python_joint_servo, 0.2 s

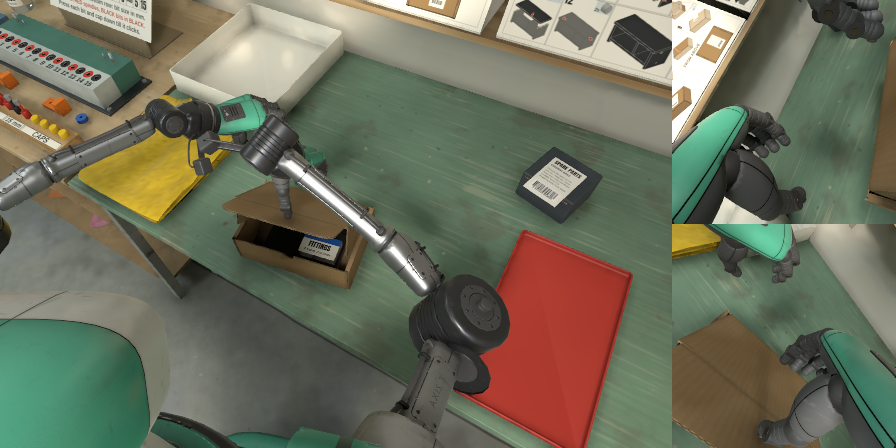R joints 75 22 -61 97 45 -98 59, 533 -22 200, -14 0 -99, 99 0 -14, 68, tips 15 5 124, 21 88 126, 4 88 125, -13 89 122, -28 91 109. L joints 89 36 -90 73 98 -27 -33, 687 83 167, 40 -11 -91, -49 81 -32, 50, tips 15 -15 124, 21 -79 125, 4 -80 125, -12 -80 121, -27 -82 109. Torso joints 262. Base. Camera 74 -237 838, 53 17 -83, 21 -98 -6
right.servo_j([1.309, 0.392, -1.066, 1.695, 0.792, -1.711, 1.035])
right.gripper.move(0.068)
right.move_thumb(0.015, 0.005, 0.124)
right.move_index(0.021, 0.088, 0.126)
right.move_middle(0.004, 0.088, 0.125)
right.move_ring(-0.013, 0.089, 0.122)
right.move_little(-0.028, 0.091, 0.109)
left.servo_j([1.557, 0.635, -1.578, 1.275, 1.715, -0.476, -0.574])
left.gripper.move(0.050)
left.move_thumb(0.015, -0.015, 0.124)
left.move_index(0.021, -0.079, 0.125)
left.move_middle(0.004, -0.080, 0.125)
left.move_ring(-0.012, -0.080, 0.121)
left.move_little(-0.027, -0.082, 0.109)
torso.move(0.262)
base.move(0.000, 0.000, 0.000)

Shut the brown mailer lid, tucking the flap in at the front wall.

right.servo_j([1.308, 0.393, -1.066, 1.695, 0.792, -1.709, 1.034])
right.gripper.move(0.069)
right.move_thumb(0.014, 0.005, 0.124)
right.move_ring(-0.013, 0.088, 0.122)
right.move_little(-0.027, 0.090, 0.109)
left.servo_j([1.488, 0.507, -1.435, 1.054, 1.849, -0.733, -1.020])
left.move_little(-0.027, -0.081, 0.109)
